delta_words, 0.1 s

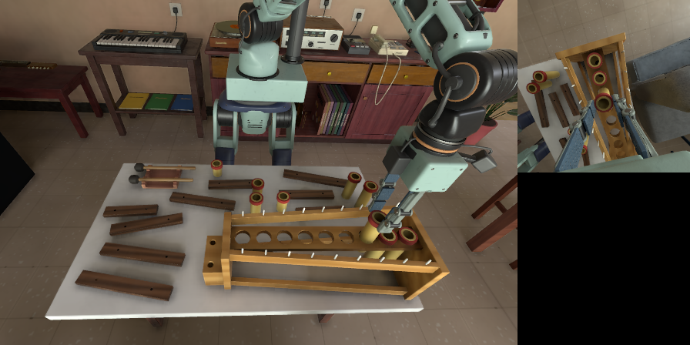R 273 399 294, 0 100 0, 3 0 -100, 39. Base. Camera 1376, 4 71 71, 100 -5 0

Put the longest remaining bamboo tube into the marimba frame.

R down 35 tipaway 0 close 8 B500500500
